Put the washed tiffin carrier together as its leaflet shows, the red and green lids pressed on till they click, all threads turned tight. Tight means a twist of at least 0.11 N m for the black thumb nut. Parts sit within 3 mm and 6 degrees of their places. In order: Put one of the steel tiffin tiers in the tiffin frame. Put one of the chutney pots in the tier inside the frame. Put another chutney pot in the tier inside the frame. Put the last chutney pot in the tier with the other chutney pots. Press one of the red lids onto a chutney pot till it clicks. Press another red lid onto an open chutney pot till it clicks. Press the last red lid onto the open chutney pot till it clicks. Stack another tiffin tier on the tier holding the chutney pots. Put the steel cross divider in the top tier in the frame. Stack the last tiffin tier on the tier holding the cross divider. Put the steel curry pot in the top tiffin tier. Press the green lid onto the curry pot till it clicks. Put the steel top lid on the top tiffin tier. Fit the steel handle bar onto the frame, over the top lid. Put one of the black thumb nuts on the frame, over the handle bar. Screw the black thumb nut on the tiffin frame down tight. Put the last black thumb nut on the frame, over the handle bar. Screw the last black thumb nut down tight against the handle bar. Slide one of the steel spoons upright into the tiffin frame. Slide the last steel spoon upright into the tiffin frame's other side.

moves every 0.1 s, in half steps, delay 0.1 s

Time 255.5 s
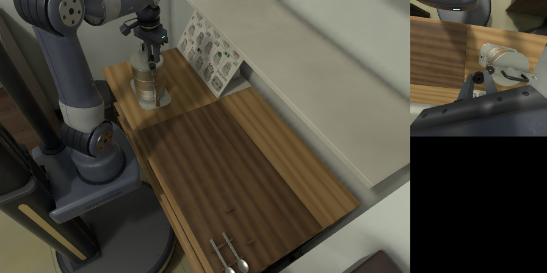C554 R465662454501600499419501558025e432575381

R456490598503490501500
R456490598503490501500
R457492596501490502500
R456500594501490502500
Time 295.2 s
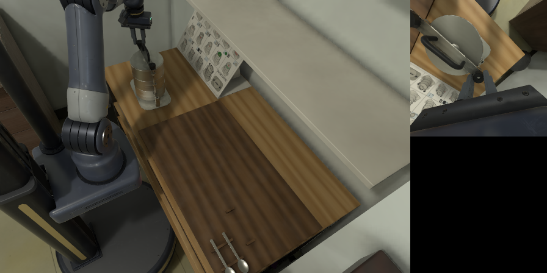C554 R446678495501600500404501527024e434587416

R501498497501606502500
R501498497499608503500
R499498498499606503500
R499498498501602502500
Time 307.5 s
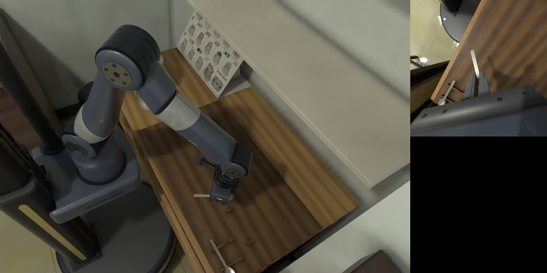C554 R520702341485599502517501599007e471586356

R474490558500468482500
R474490557500466482500
R475490556501466484500
R476490558501468484500
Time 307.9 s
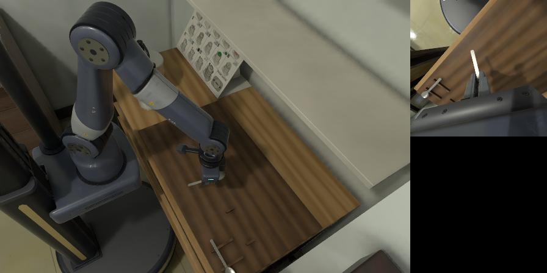C554 R514700354498600499491500600007e459580363

R476490558504468485500
R474490558506466484500
R474490558506466484500
R474490558508468483500
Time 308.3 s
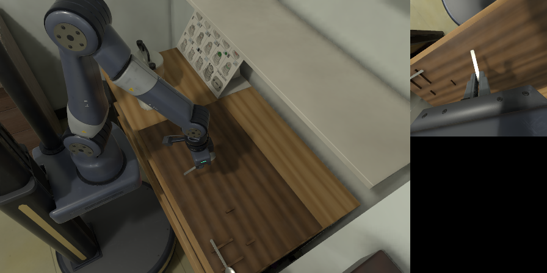C554 R509698367511599503466501594007e448576368

R475490560508468485500
R473490561509466487500
R473490561511466486500
R473488561511466486500
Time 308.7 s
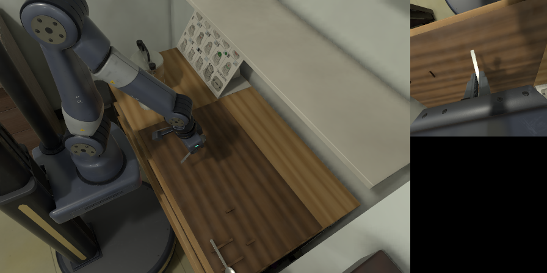C554 R503695382521597515441501581007e435574370

R473488561512466488500
R473490561512466488500
R473490561515468489500
R472490562515466491500
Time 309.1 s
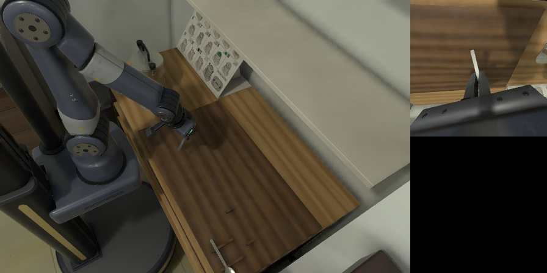C554 R497694394524593526424501565007e429574370

R472492562515466491500
R470494563516466492500
R470494563516466492500
R470496563517468494500
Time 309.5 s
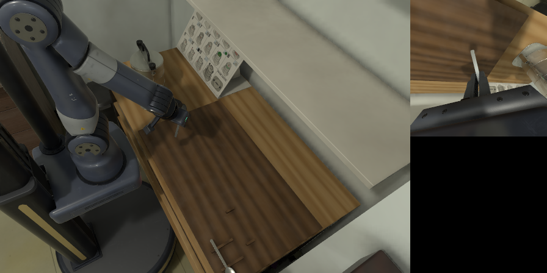C554 R490692409521587545409501541007e427574369

R470498563517466494500
R470498563518466496500
R467498562519466498500
R468500564519466498500
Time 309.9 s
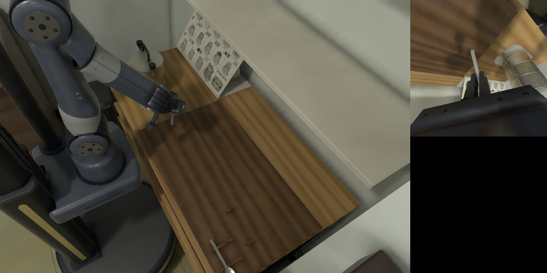C554 R484692422512581558402501520007e431574371

R467502562517466499500
R467502562518466500500
R467502562519466502500
R465502561519466502500
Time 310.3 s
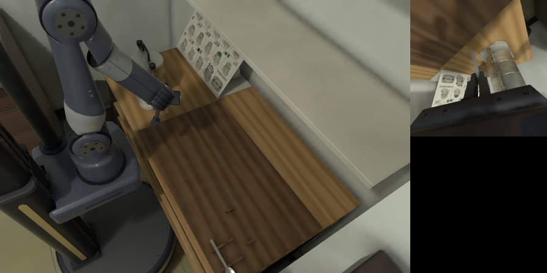C554 R477692435497573568400501495007e440575376

R465502561520466504500
R466502558518466505500
R468502555516468506500
R471500547514472507500
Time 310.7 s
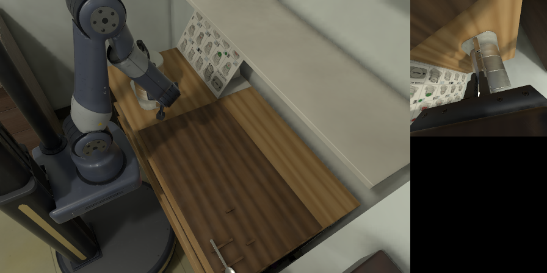C554 R469693448477563574405501470007e451578384

R477500535511478506500
R484500523508486503500
R494500510
hold
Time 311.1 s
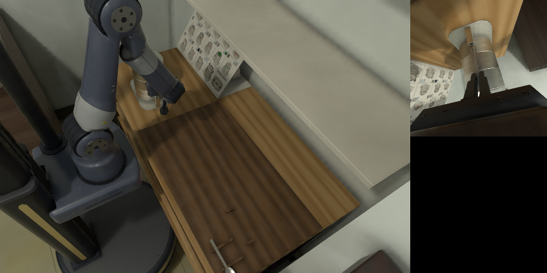C554 R464694455465557574410501457007e458582391

hold
R500498500
hold
R499500498500498500500
hold
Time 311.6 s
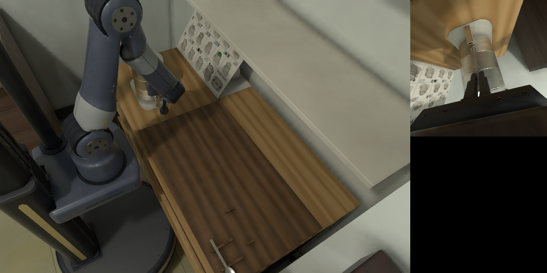C554 R464693455465557574410501457007e458582392

hold
R500498500
hold
R500502500
R500506500
R498508501
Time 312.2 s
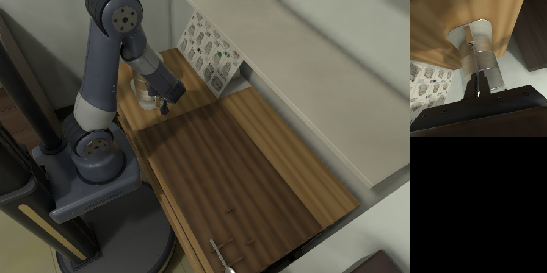C554 R464694456464557574410501456007e459582392

R498510501
R498510501
R498510501
R497510499
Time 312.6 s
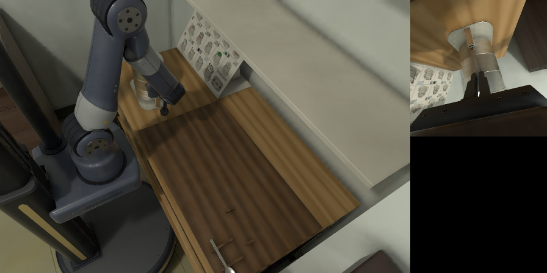C554 R464696456464557574410501456007e461584394

R499510498
R502508499
R502506499
R499504498
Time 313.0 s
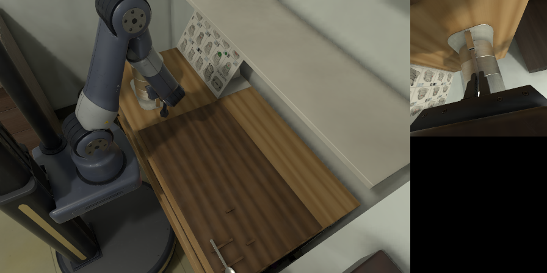C554 R464698456464557574410500456007e462585395

R499506498
R499508498
R499500498
hold
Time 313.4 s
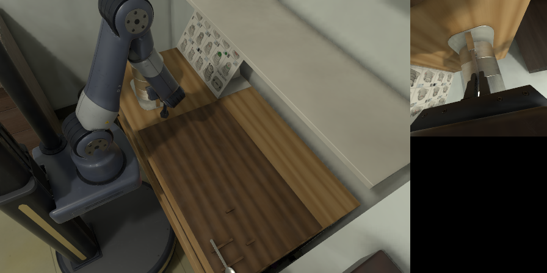C554 R464699456464557574410501456007e463585396

R500500500
hold
hold
hold
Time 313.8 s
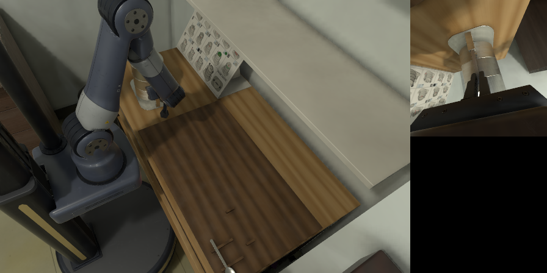C554 R464699456464557574410500456007e463585396

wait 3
R498500501
hold
R498502501
R498500501
hold
R498502501
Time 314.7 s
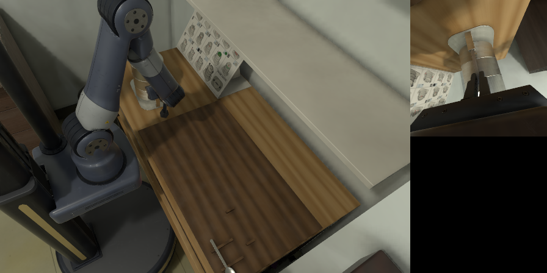C554 R464699456464557574410501456007e463585396

hold
R500498500
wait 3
R499500498
R499502498
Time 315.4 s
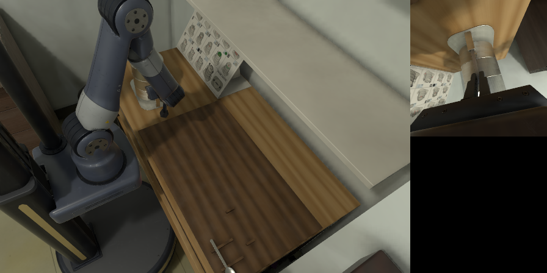C554 R464699457464557574410501456007e463585396

R499506498
R501508497
hold
R500500500
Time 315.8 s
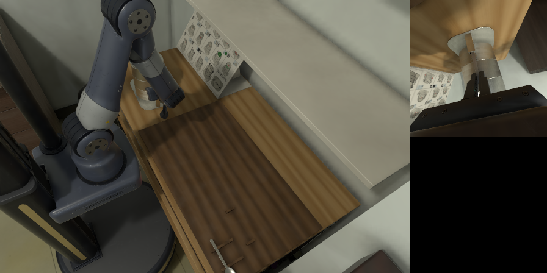C554 R464701456464557574410500456007e464586397

hold
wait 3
R501500497
R500500496
hold
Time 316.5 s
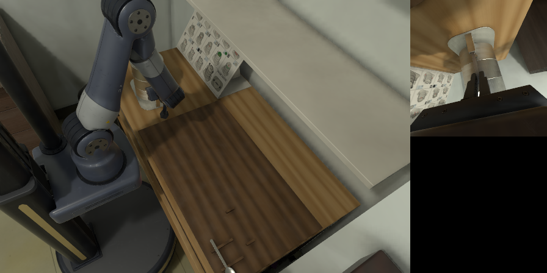C554 R464701457464557574410501456007e464586397

hold
hold
R499516498
R501532497
R502540499
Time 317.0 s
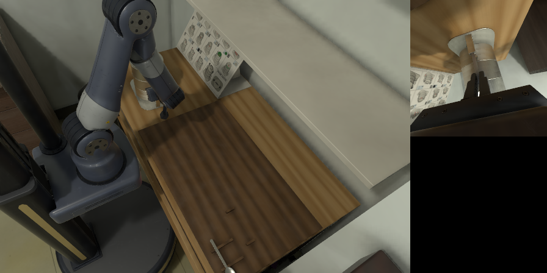C554 R464702456464557574410501456007e465587398

R502538499
R500528500
R500516500
R499508498
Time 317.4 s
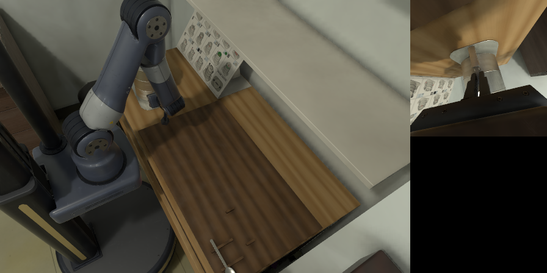C554 R464711456464557574410500456007e473594404

hold
hold
hold
R499500498500500500528
hold
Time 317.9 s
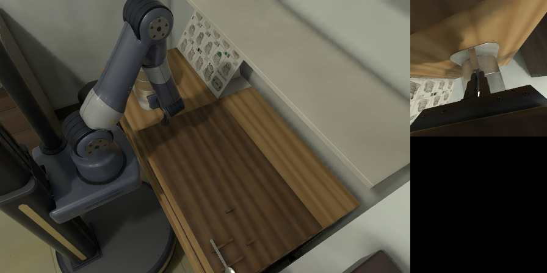C554 R464711456464557574410501456007e473594404

hold
hold
hold
hold
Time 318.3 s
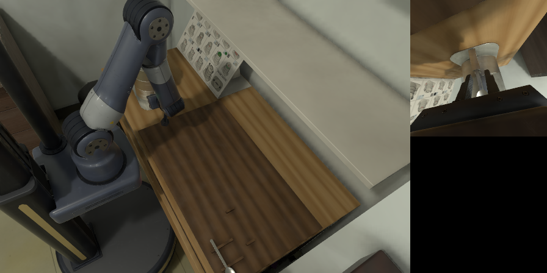C554 R464711456464557574410500456034e473594404

R505492491
R511482477
R518478463497506499500
R524480451494514496500
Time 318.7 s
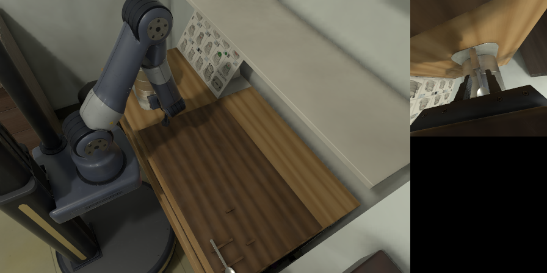C554 R465710454464557574410500456035e473593401

R526486443489522496500
R530492442487530495500
R531498443485532496500
R530500442483534497500
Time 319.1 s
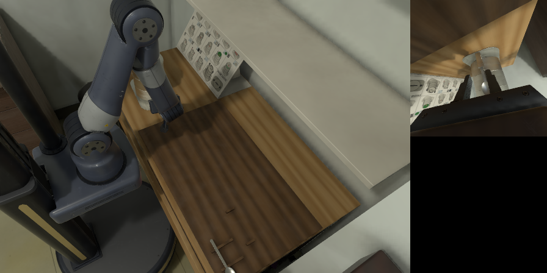C554 R471707443478563574404501471035e468586391

R529498440483534497500
R529498440483534497500
R529498440482534500500
R527498441482532500500
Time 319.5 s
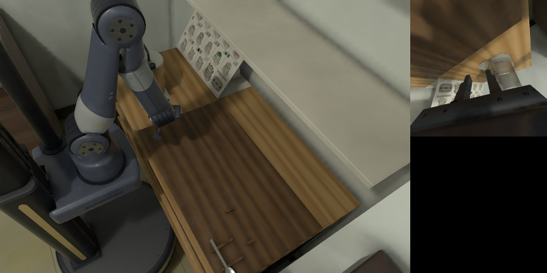C554 R478706428500574568400501500035e458580380

R528498438481534502500
R528500438482534504500
R527500441484532503500
R527500439482534504500
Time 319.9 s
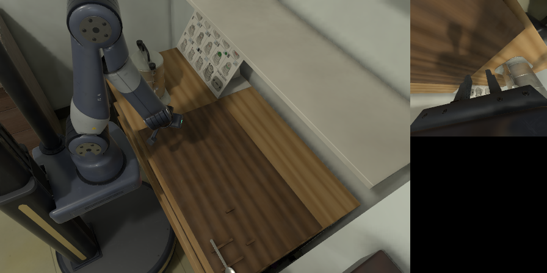C554 R484706416513581557402500522035e451577376

R526500437483534506500
R526500437484534508500
R526502437484534508500
R526502437484534508500
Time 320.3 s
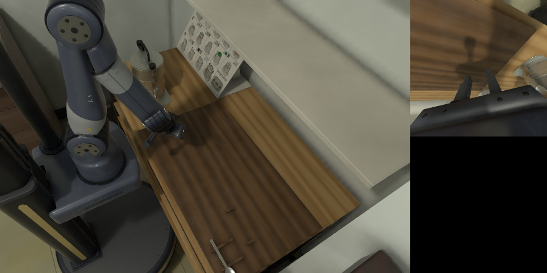C554 R490706401523589540413500548035e444575372

R524504438485534509500
R524504438485534511500
R525504440488534512500
R524506438488534512500
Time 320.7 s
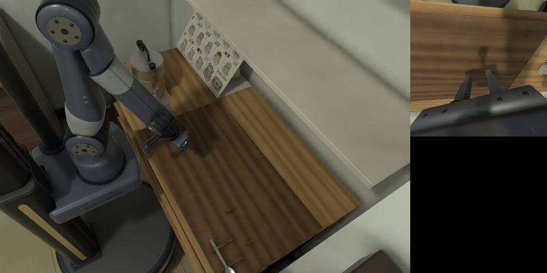C554 R495706389524593526426501567035e443575371

R520506440489534514500
R520506440489534514500
R520506440489532514500
R520506440490532516500
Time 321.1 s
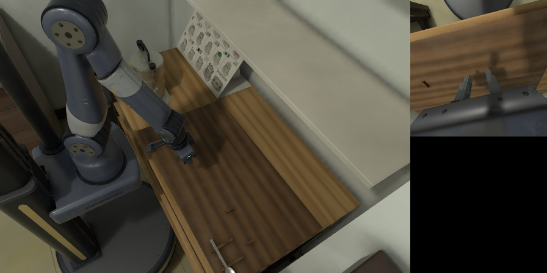C554 R500707375520597512446500584035e447576369

R520504440492534517500
R518504440494534516500
R517504443494534516500
R519504442495534518500
